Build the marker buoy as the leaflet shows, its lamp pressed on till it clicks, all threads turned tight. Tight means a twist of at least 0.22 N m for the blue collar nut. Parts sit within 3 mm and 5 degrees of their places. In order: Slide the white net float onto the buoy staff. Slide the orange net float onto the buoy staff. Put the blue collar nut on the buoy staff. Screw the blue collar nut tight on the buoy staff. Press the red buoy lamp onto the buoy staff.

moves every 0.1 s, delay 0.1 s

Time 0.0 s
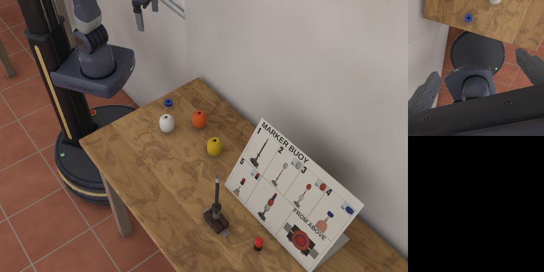C550 R456720563500600500467500406110e389682611

hold
B499499501
B496495504
B493489507
B489483511
B485477515
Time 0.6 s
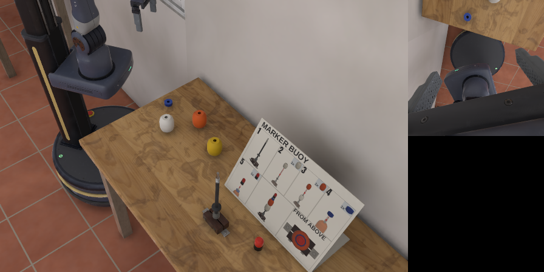C550 R454720562500600500468500405110e387682610

B482473518
B479468521
B476463524
B474458527
R499500499 B471454531
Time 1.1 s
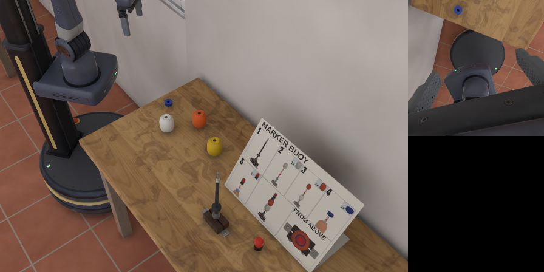C550 R443720557500600500475500403110e373682599

B469452532
B467448534
B465444537
B464443538
B464442538
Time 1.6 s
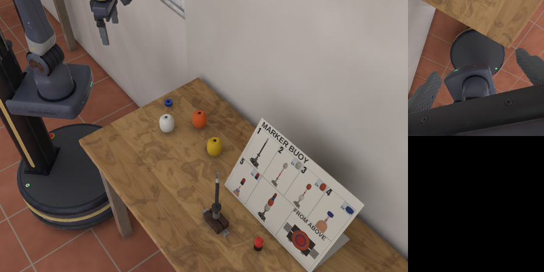C550 R423720544500600500489500401110e350682578

B462440539
B461438540
B462439540
B462439540
B463440539
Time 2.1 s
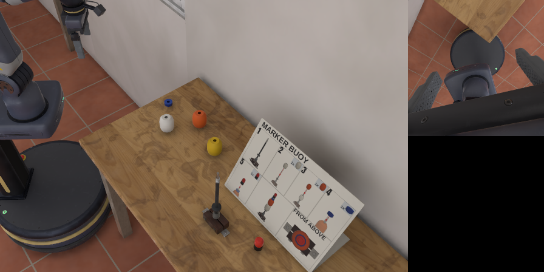C550 R405720527500600500504500400110e327682550

B464442538
B465444537
B466446536
B467448534
B470453531
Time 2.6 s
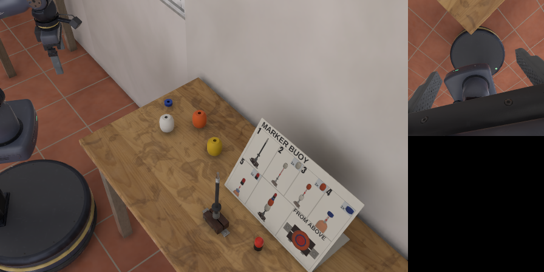C550 R389720508500600500518500402110e309682520

B472456529
B475461526
B477465523
B481470520
B484475517
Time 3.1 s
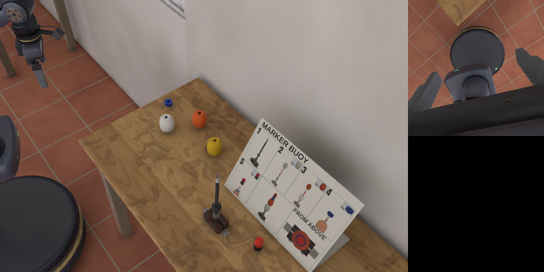C550 R380720494500600501528500404110e299682496

B487480513
B491486509
B494491506
hold
B502496502
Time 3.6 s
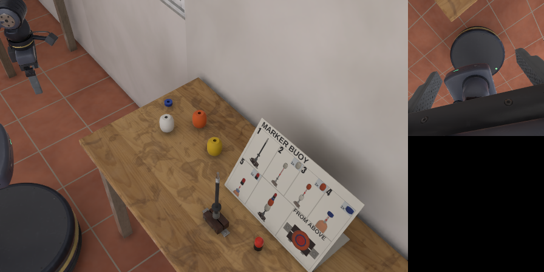C550 R377720488500600501532500405110e296682486

B506491504
B511483508
B515476511
B520470513
B523465515
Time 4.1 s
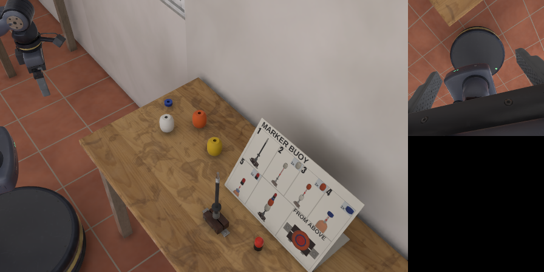C550 R385720485500600500534500406110e302682481

B527459518
B530454521
B533451522
B536447524
B537444525
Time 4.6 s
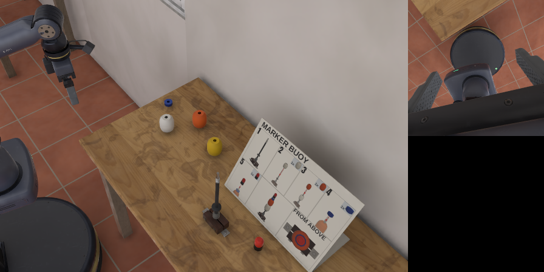C550 R408720476500600500541500409110e324682466

B538442526
B539441527
B539442527
B538442526
B537444525
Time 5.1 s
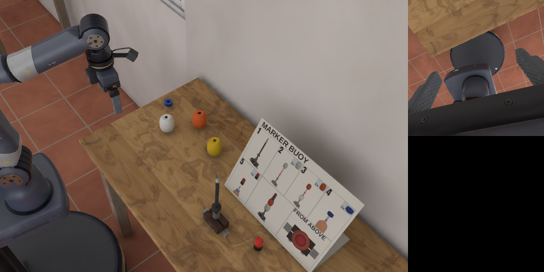C550 R439720466500600500550500414110e356682449

B536446524
B534449523
B530454521
B527459519
B524464516
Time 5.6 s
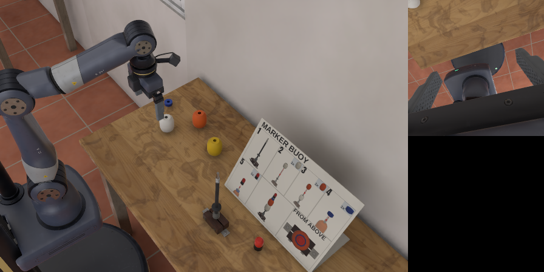C550 R466720461500600500558500418110e386682436

B520469513
B516475511
B511482508
B507490505
hold
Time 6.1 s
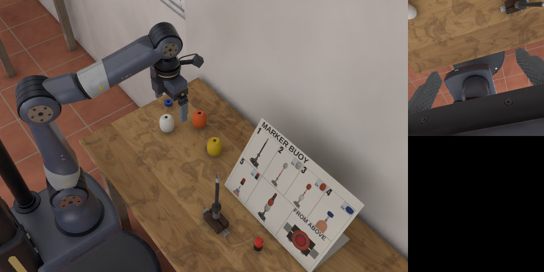C550 R480720459500600500561500421110e402682429

hold
hold
hold
R500501500500500500474
R499509504501498498500
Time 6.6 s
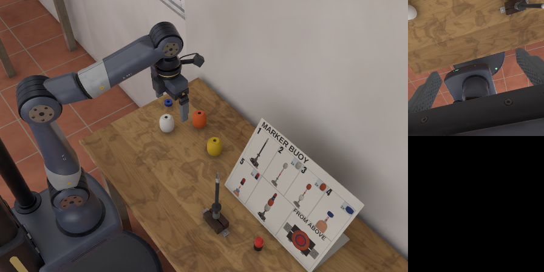C550 R480720459500600500561500421110e403682429

R497518509503495496500
R495526514505492494500
R495533518506490493500
R495538521508488493500
R494542523509487492500
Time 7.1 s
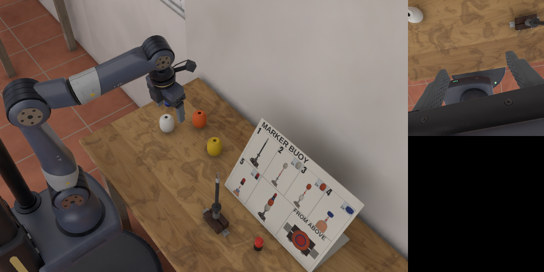C550 R478733466509599509571500430084e397682427

R494543524509487492500
R493544525510486493500
R494544525511486494500
R494543526511486494500
R494543526510486494500
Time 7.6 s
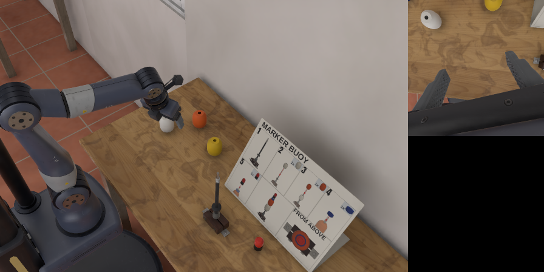C550 R475757480517594530587500450084e392683424

R493544527511486495500
R493543528512487496500
R493543529512487496500
R493542530512488497500
R494540530512489498500
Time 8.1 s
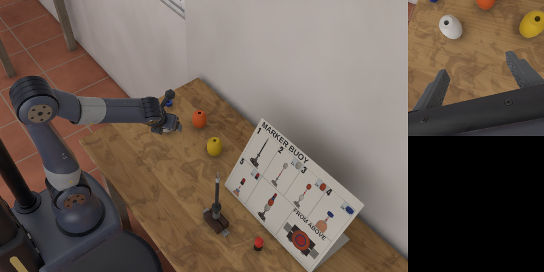C550 R471781495515584552596500473084e401682429

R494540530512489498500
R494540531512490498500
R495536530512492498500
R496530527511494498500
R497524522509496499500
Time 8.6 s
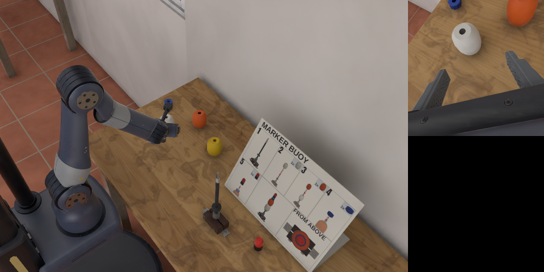C550 R467802511507572570599500490084e424687444

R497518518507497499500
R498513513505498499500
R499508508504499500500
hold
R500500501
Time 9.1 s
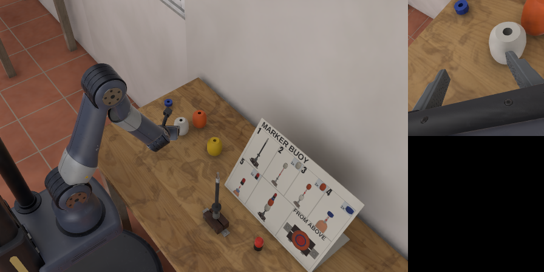C550 R466811519504564576600500494084e437695454

hold
hold
R503499495500503500500
R506498489500506500500
R509497486500509500500
R512496487500511500500
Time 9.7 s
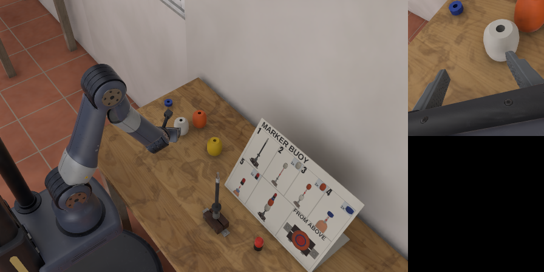C550 R468810516509564576599500488084e436694453

R515497492500511500500
R516498498500510500500
R513501505500508500500
R509503508500506500500
R505503506500504500500
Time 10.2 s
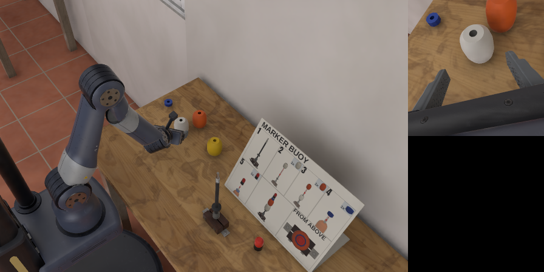C550 R475810515522564573596500470084e436694452

R502500502500503499500
R501499500
hold
R500500500
hold
R500500501
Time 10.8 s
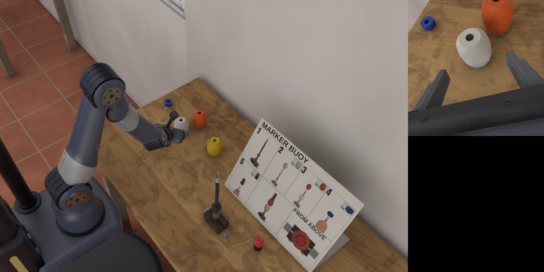C550 R476811516525564572594500467084e436694454

R502504506
R505509512
R506512517
R507513519
R506513519
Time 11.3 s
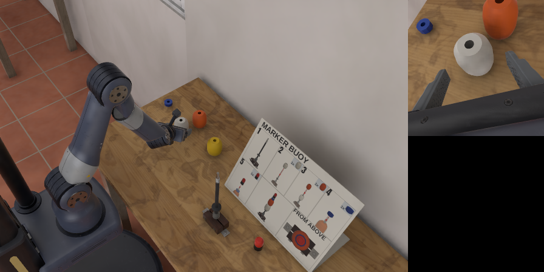C550 R479815522525565572594500467084e439697459

R506512517501500500500
R505510515
R504507511
R502503506
R500500501
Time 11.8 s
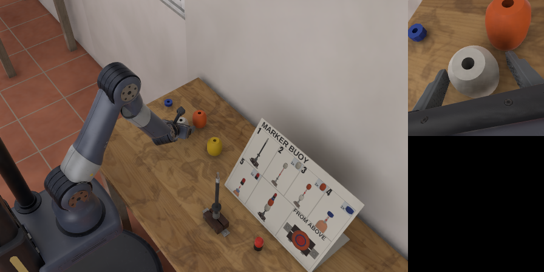C550 R482821530525564573594500467084e444704467

hold
R500499499500500500460
R500499499500500500460
R500499499500500500460
R500500499500500500460
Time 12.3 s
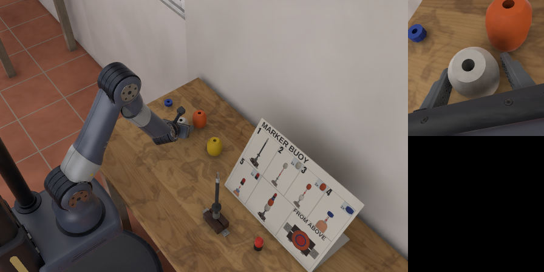C550 R482821530525564572594500467066e444704467

R500500499500500500460
R500500499500500500490
R500500499500500500490
R500500499500500500490
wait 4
R499489499
R500477499
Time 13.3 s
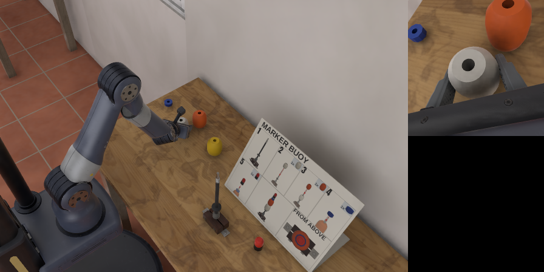C550 R482820530525564572594500467057e444704467

R501465497500501500500
R504459493500502500500
R508455485500504500500
R513454479500507500500
R515454474500509500500
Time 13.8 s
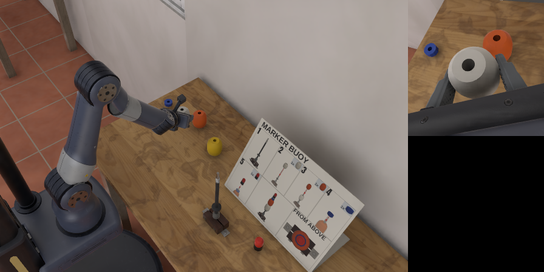C550 R484800526529564571593500463057e432693455

R516455472500510501500
R517458470500511501500
R518459467499513500500
R518460464499516500500
R517463463500517500500
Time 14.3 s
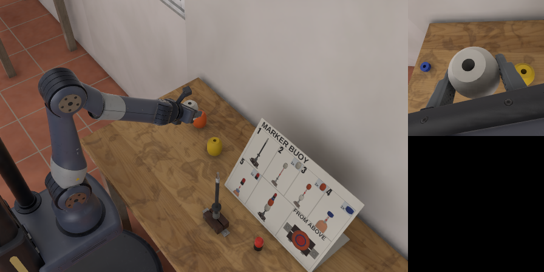C550 R494776509543564563583500444057e415684438

R517467462500518500500
R517470461500519500500
R516473462500520500500
R515477463499520500500
R514480464499520500500
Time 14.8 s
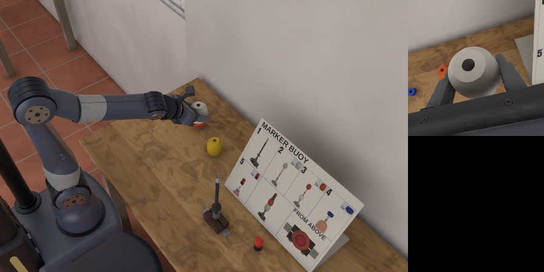C550 R502758489562564545559500419057e400682428

R513483463500520500500
R512485464500519500500
R511487466500519500500
R511489466500520501500
R510491467500520501500
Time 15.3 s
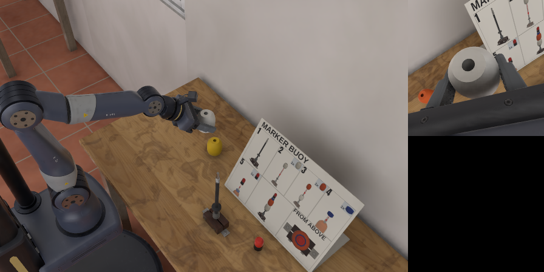C550 R509749470574564520526501403057e393682425

R509492468499519500500
R509493468499519500500
R508495469500519500500
R507495470500519500500
R507496470500519500500
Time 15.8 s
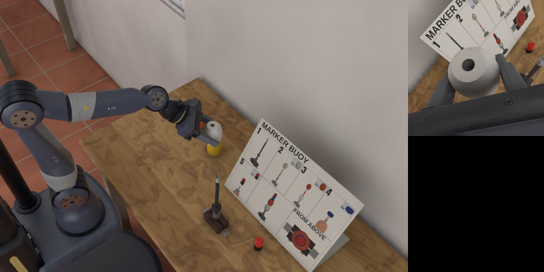C550 R513745452576564493491501400057e393682425

R507497470500519500500
R506498471500519500500
R505499471499519500500
R504500473499518500500
R504500474500518500500
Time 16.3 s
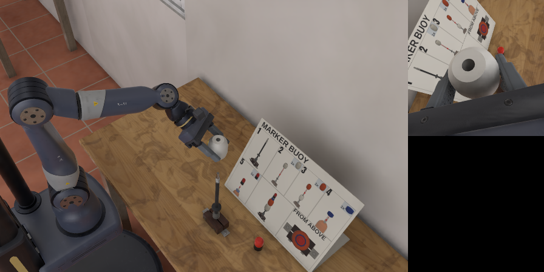C550 R516744438570564469459500409057e399682428

R504500477500516500500
R503501481500513500500
R501501486500510500500
R501500490500507500500
hold
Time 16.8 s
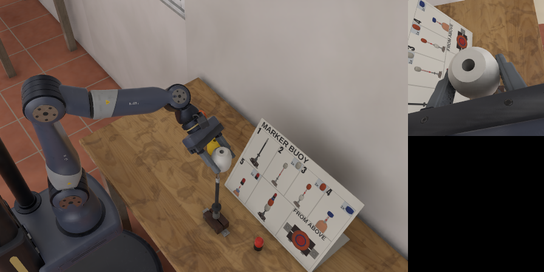C550 R518745426558564451435500424057e406683430

R500500498
hold
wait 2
R496502496
R492504493
R493506494
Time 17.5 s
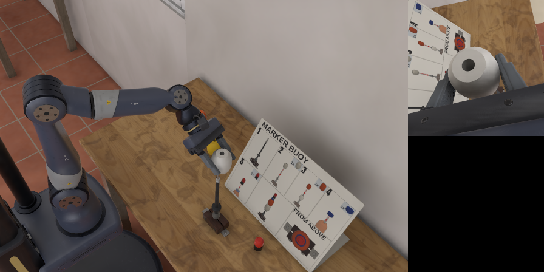C550 R518745425558564450434500425057e406683430

R497508497500501500500
R500510499
R500511500
R500510500
R500510500
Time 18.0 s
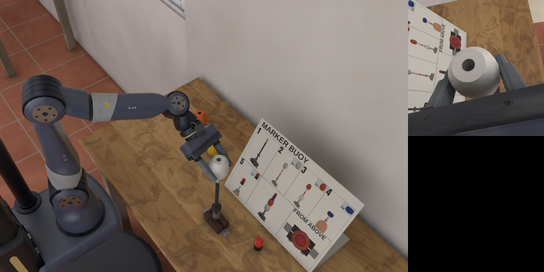C550 R516749423557564449433500425057e406683430

R500509500
R500507499
R500504499
hold
R500500500
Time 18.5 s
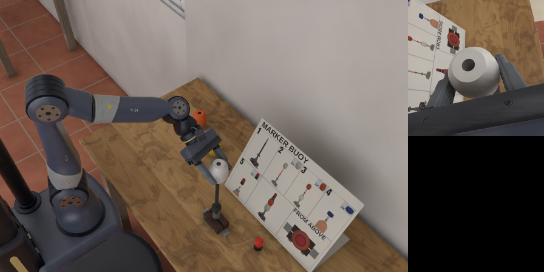C550 R516754423557565449433500425057e408683430

hold
R500501500
R500509500
R500519500
R500528499
R500534499
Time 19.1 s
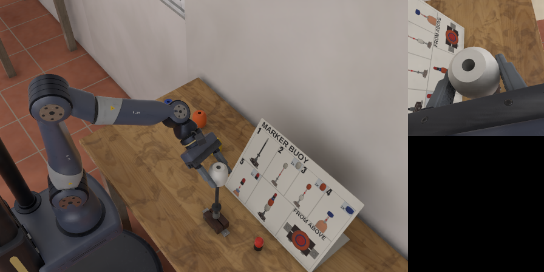C550 R516760423557564449433500425057e410683431

R501540499
R501543499
R501543499500499500500
R501541500
R501535500
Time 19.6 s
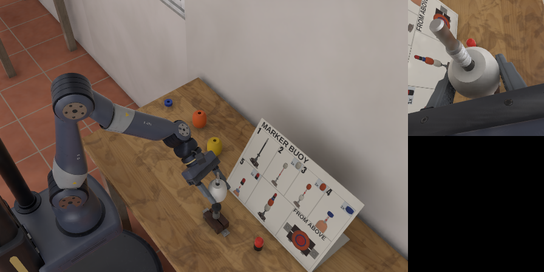C550 R516780423557564449434500425057e422685435

R501528499
R501520499
R501514499500500500523
R501508499
hold
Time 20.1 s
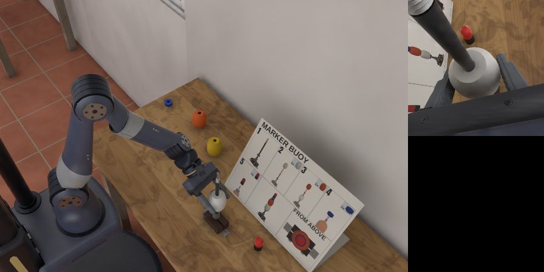C550 R516795423558564449434500425064e433689438

hold
hold
hold
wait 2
R493494506
R485488513
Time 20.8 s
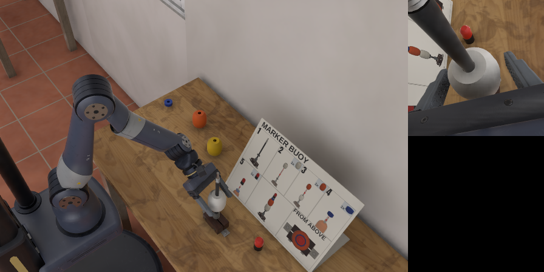C550 R516795423558564449434500425080e433689438

R479483518
R475481522
R473481526502497503500
R474482530504492505504
R479486532505488507500
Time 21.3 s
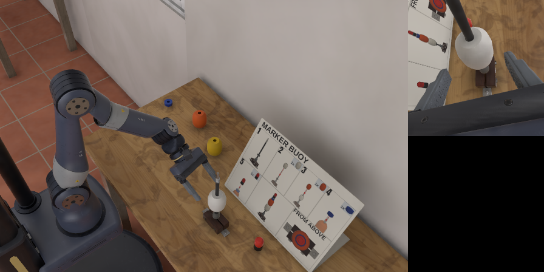C550 R504786434558566451435500424080e419685437

R485491532505486508500
R491494533505485508500
R493496536505484509500
R494498538504484509500
R496499540503484508500
